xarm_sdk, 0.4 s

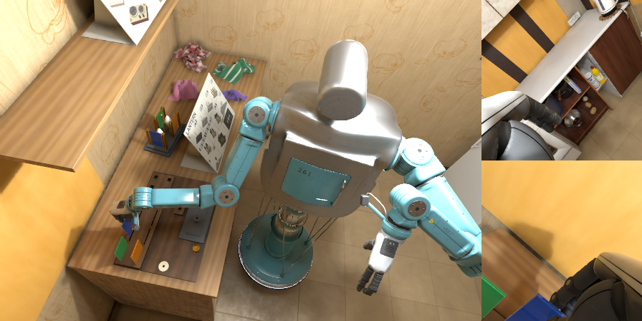R 381 -631 146, 0 0 -100, 10 -99 0, 0, tips 15 38 124, 24 51 126, 6 53 125. L 376 171 473, 0 0 -100, -100 0 0, 96, tips 15 12 123, 21 -106 124, 4 -106 125. Base. Camera 722 -114 1271, -56 -14 -82, -33 94 7
right.set_servo_cartesian([380.8, -630.8, 146.1, 179.9, -0.2, 5.8])
right.set_gripper_position(0)
right.move_thumb(14.5, 38.0, 124.3)
right.move_index(24.3, 51.4, 125.8)
right.move_middle(5.6, 52.7, 124.8)
left.set_servo_cartesian([375.7, 171.3, 473.1, 180.0, 0.0, -90.0])
left.set_gripper_position(850)
left.move_thumb(15.2, 12.0, 123.1)
left.move_index(21.2, -105.7, 124.2)
left.move_middle(4.1, -106.2, 125.3)
base.move(0.0, 0.0, 0.0)

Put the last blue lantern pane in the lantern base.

right.set_servo_cartesian([317.9, -643.4, 195.3, 179.9, -0.1, -10.0])
right.move_thumb(16.0, 51.5, 119.5)
right.move_index(22.1, 43.9, 123.0)
right.move_middle(5.3, 46.8, 121.9)
left.set_servo_cartesian([375.7, 171.2, 473.2, 180.0, 0.0, -90.0])
base.move(-0.2, 0.0, 0.0)
